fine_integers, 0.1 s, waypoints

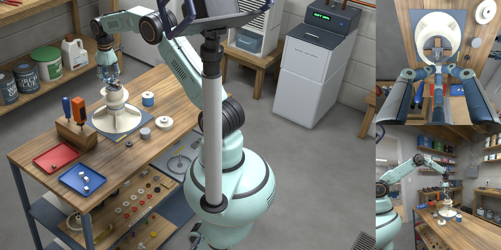R 573 -221 1021, 0 0 -100, -72 70 0, 8, tips 0 -13 146, 12 7 146, -7 5 144. Base. Camera -331 1098 2045, 29 -72 -63, -92 -40 3
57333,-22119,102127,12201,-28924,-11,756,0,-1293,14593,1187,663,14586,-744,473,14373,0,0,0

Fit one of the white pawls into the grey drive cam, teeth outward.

57476,-22264,102024,12166,-28977,76,0,0,-487,14162,386,-237,13986,-344,173,14073,22,-29,0
